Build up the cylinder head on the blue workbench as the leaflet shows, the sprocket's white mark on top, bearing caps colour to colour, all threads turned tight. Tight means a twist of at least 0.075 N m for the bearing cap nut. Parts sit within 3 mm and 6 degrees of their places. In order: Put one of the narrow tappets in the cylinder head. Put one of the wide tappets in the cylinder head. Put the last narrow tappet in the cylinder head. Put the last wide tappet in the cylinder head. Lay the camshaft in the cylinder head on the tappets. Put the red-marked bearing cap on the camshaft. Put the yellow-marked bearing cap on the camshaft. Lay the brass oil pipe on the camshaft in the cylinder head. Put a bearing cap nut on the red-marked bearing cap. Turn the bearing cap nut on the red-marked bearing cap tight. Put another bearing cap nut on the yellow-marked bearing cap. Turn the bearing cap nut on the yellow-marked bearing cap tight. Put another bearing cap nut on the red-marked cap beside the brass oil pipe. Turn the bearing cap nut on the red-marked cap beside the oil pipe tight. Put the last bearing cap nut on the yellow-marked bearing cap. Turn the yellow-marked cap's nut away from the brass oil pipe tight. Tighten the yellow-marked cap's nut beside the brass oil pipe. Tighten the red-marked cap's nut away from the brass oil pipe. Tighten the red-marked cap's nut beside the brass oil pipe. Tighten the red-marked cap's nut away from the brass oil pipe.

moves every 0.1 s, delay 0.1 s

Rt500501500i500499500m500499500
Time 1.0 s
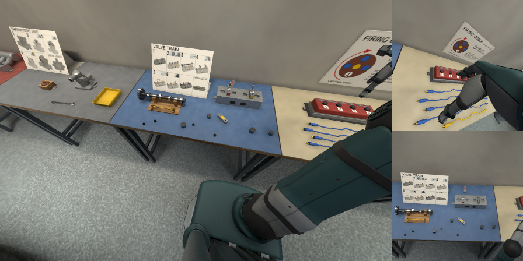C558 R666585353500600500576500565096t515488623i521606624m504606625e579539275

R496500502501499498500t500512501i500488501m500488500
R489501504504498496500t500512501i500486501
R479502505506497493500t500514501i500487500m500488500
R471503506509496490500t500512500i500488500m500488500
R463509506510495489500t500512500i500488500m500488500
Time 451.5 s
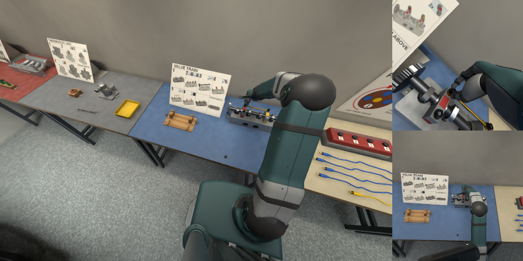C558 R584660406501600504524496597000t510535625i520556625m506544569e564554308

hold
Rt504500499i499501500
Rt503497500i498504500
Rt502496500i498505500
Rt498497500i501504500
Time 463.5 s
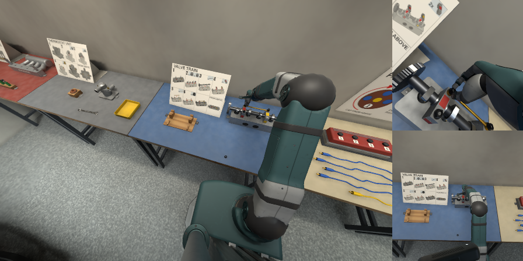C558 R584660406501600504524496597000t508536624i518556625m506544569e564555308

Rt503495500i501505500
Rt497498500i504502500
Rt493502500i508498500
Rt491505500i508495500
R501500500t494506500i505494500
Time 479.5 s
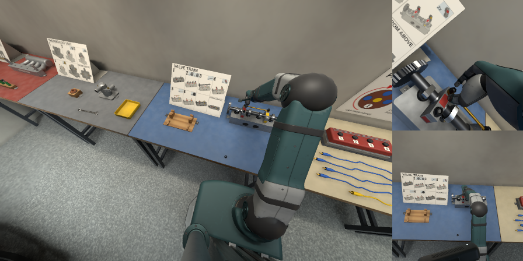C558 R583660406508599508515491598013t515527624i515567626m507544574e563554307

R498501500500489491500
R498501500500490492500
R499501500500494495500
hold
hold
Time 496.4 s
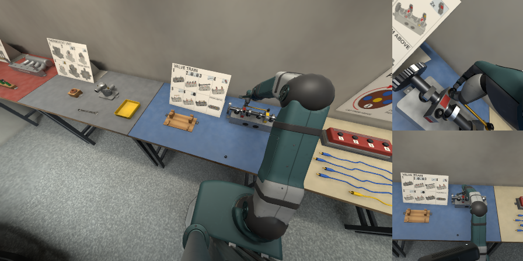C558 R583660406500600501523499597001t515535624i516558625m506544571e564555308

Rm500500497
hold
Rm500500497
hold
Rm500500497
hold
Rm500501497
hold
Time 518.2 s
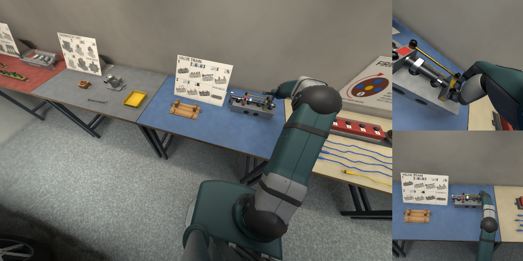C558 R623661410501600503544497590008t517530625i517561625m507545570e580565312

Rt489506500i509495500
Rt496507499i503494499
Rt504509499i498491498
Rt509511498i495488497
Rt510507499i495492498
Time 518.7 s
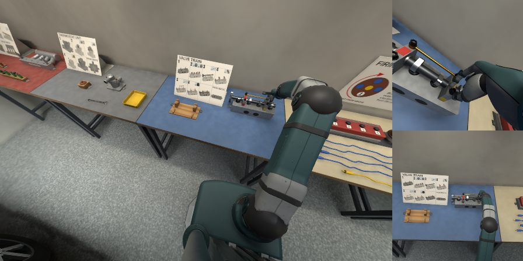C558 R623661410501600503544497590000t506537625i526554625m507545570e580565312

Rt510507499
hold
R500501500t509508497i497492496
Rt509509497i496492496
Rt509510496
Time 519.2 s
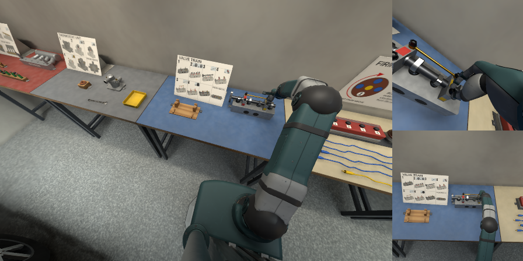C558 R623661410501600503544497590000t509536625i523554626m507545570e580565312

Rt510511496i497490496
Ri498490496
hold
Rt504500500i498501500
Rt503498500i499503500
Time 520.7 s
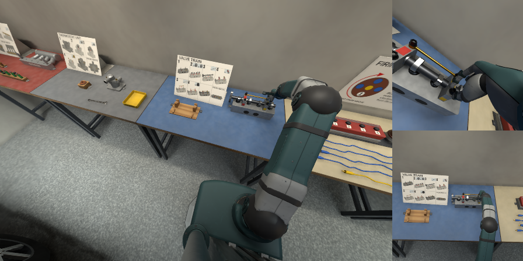C558 R623661410501600502544497590000t507538624i526553624m507545570e580565312

hold
Rt510508498i497493497
Rt510509497i496492496
hold
Rt510510497i496491496
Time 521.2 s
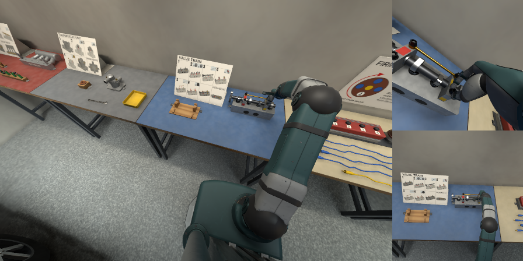C558 R623661410501600503544497590000t509536625i523554625m507545570e580565312

Rt509511496
Ri498490496
Rt507513496
Rt503499500i498502500
Rt503496500i499505500
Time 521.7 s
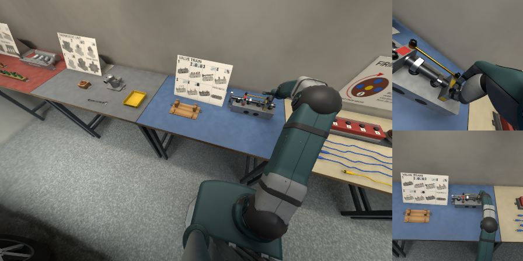C558 R623661410501600503544497590002t515534625i517556625m507545570e580565312

Rt501496500
Rt497498500i504503500
Rt491501500i508500500
Rt488504500i510496500
Rt491506500i508494500
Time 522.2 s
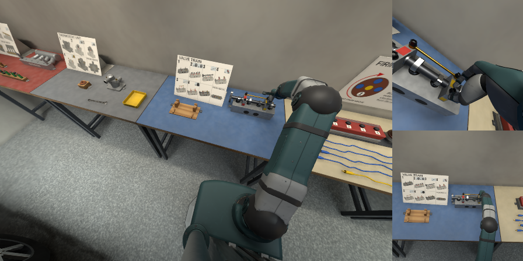C558 R623661410501600503544497590008t513530625i520561625m507545570e580565312

Rt498507499i503493499
Rt505510499i497491498
Rt509512498i494489496
Rt510507499i495492498
hold
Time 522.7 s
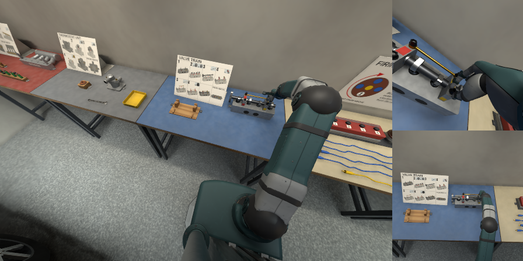C558 R623661410501600503544497590000t507538625i525553625m507545570e580565312

Rt510507498i497493497
Rt509509497i497492496
Rt509510497i496492496
Rt509511497
Rt509511496i497490496
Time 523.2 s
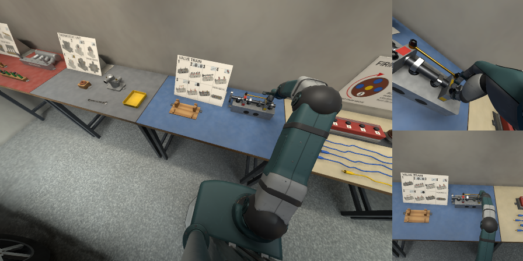C558 R623661410501600503544497590000t510535625i521555625m507545570e580565312

hold
Rt508513496
Rt503500500i498501500
Rt503497500i498504500
Rt502496499i498505499
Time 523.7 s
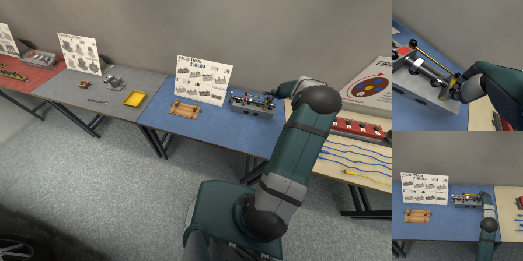C558 R623661410501600503544497590003t515533625i517557626m507545570e580565312

Rt499497499i502504499
Rt493499500i507501500
Rt489503500i511498500
Rt489506500i510495500
Rt495507500i505494500
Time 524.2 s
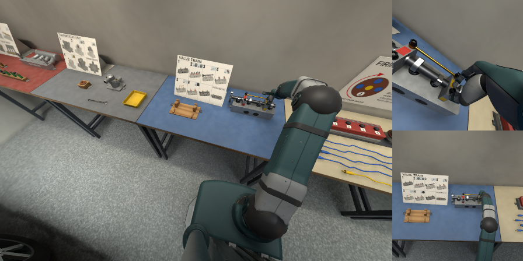C558 R623661410501600503544497590007t510530625i523561625m507545570e580565312

Rt502509500i498491499
Rt508511498i494488497
Rt509511498i494489496
Rt510507499i496493498
R500500500t510507499i497493497
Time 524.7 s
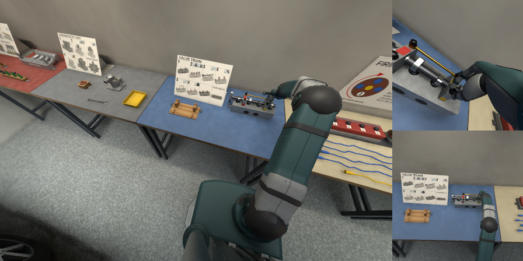C558 R623661410501600503544497590000t507538625i524553625m507545570e580565312

Rt510508498i497493497
Rt510509497i497492496
Ri497491495
Rt510511496i497490496
Ri497490496
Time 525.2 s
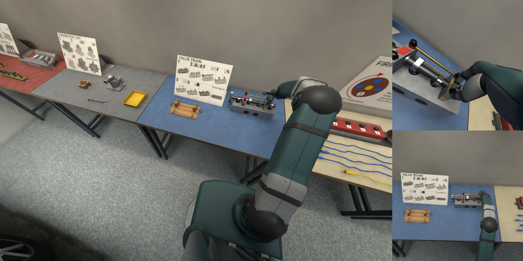C558 R623661410501600503544497590000t511535625i521556625m507545570e580565312

hold
hold
Rt503498500i498502500
Rt503496500i498505500
Rt501496500i500505500
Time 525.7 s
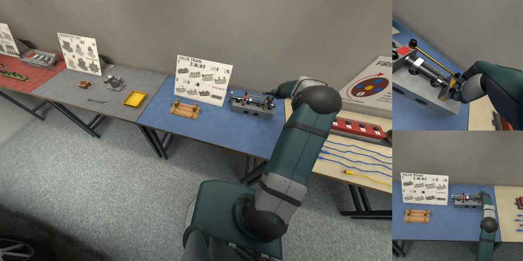C558 R623661410501600503544497590003t515533625i517557625m507545570e580565312

Rt496498500i505503500
Rt490501500i509499500
Rt488505500i510495500
Rt492506499i507494499
Rt499508499i501493499
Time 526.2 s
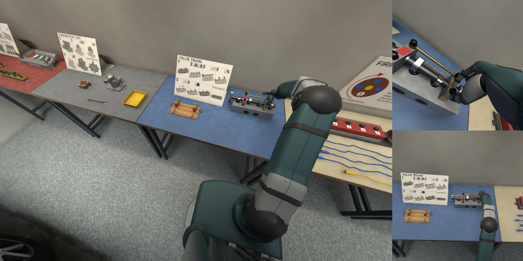C558 R623661410501600503544497590006t508531625i525560625m507545570e580565312

Rt506510498i496490497
Rt509511498i494488497
Rt510507499i496492498
Ri497493497
Rt510507498i497493496
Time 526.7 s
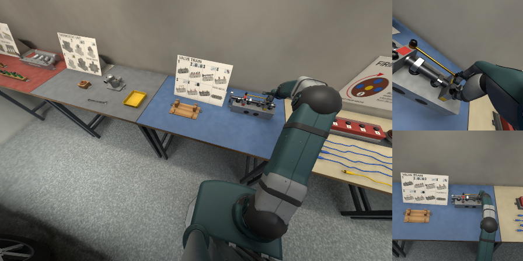C558 R623661410501600503544497590000t507538625i524553625m507545570e580565312

Rt510508497i496492496
Rt510509497
Rt510510497i497491496
Rt509511496i497490496
Rt508512496
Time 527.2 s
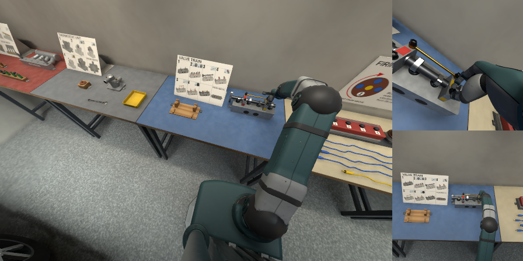C558 R623661410501600503544497590001t512535625i521556625m507545570e580565312

hold
Rt503500500i498501500
Rt503496500i499505500
hold
Rt498497500i503503500
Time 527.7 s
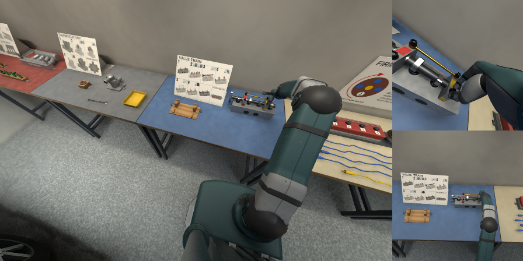C558 R622661410501600503544497590004t516532625i516559625m507545570e580565312

Rt492500500i507500500
Rt488504500i510497500
Rt489506500i509495500
Rt496507499i504494499
Rt504509499i498491498
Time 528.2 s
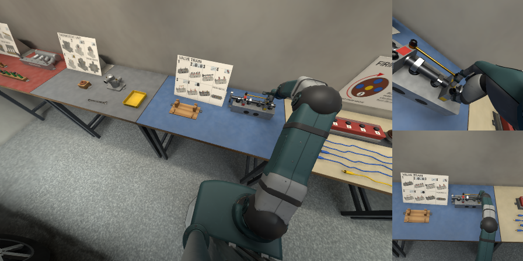C558 R623661410501600503544497590004t506533625i526558626m507545570e580565312

Rt509511498i494488496
Rt511507499i495492497
Ri496493498
Rt510507498
Ri497492497
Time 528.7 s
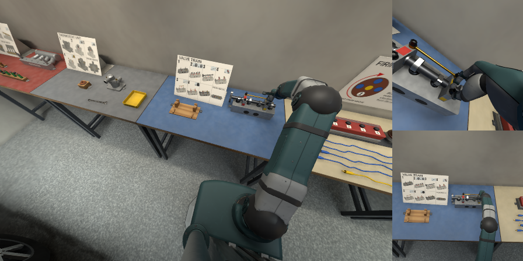C558 R623661410501600503544497590000t508537625i524554625m507545570e580565312

Rt509509497i497491496
Rt509510497i496491496
Rt509511496
Rt509512496i497490495
Ri499489496
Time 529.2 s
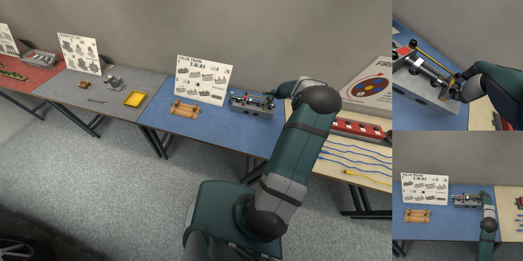C558 R623661410501600503544497590001t512534625i519556626m507545570e580565312

Rt504500500i499501500
R500500500t502498500i499503500
Rt502496500i499505500
Rt499497499i501503499
Rt494499500i506502500
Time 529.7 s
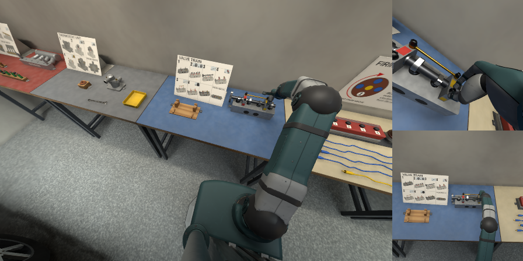C558 R623661410501600503544497590006t517532625i516560625m507545570e580565312

Rt490502500i510498500
Rt489505500i511495500
Rt493506500i506494500
Rt501508499i500492498
Rt507511498i495489497
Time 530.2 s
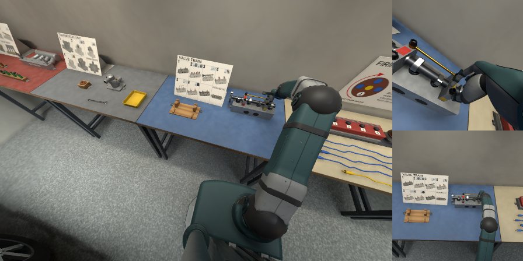C558 R623661410501600503544497590002t505534625i528557625m507545570e580565312

Rt509511498i494489496
Rt510507499i496493498
hold
Rt510507498i496493497
Rt510508497
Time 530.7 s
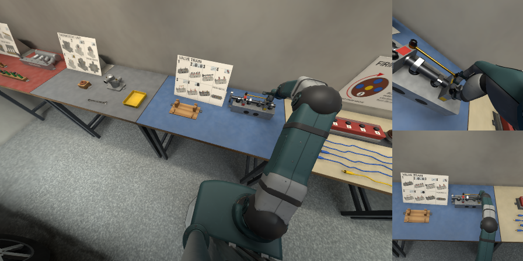C558 R623661410501600503544497590000t508537625i524553625m507545570e580565312

Rt510509497i496492496
Rt510511497i497491496
Rt509512496i497490496
hold
hold
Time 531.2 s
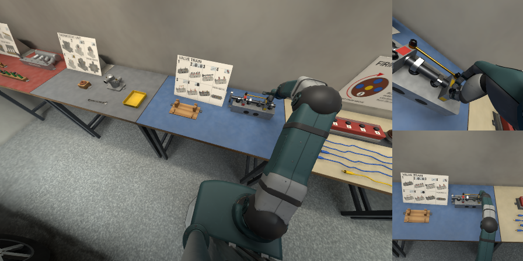C558 R623661410501600503544497590001t513534625i519556625m507545570e580565312

Rt503499500i499502500
Rt502496500i498505500
Ri499505500
Rt496498500i503503500
Rt491501500i509500500
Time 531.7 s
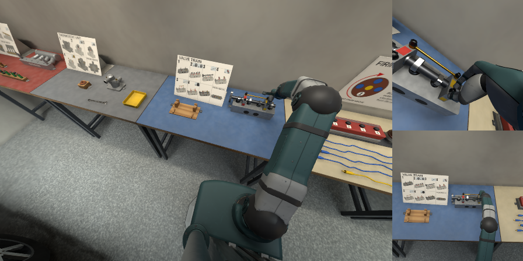C558 R623661410501600503544497590007t517531625i516560625m507545570e580565312

Rt488504500i511496500
Rt491506499i508494499
Rt498507499i502493499
Rt505510499i497490498
Rt509511499i495489497
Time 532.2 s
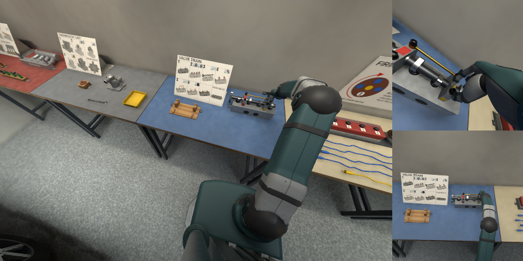C558 R623661410501600503544497590000t505536624i527556625m507545570e580565312

Rt510507499
Ri496493497
R500501500t510507498
Ri496493496
Rt510509497i496492496
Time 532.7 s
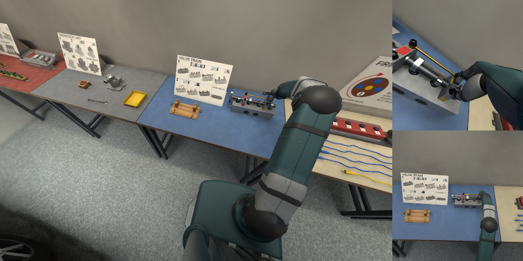C558 R623661410501600503544497590000t508537625i524554625m507545570e580565312

Ri496491496
Rt510511496i497490496
Ri498490496
Ri499489496
Rt504500500i498501500
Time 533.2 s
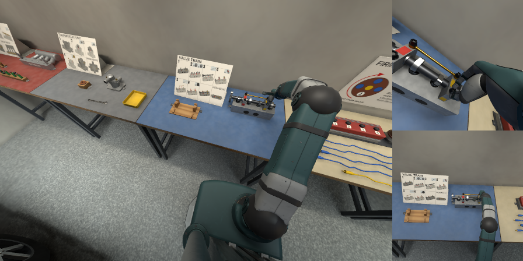C558 R623661410501600503544497590001t514534625i518556625m507545570e580566312

Rt503497500i499504500
Rt502496500i499505500
Rt498497500i502503500
Rt493499500i507501500
Rt489503500i510497500
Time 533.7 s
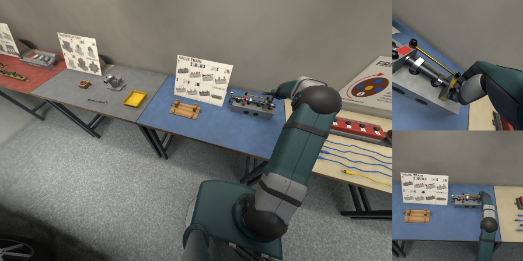C558 R623662410501600502544497590008t517530625i516561625m507545570e580566312

Rt489505500i510495500
Rt495507499i505494499
Rt502509499i498491498
Rt508511498i494489497
Rt509511498i495489497
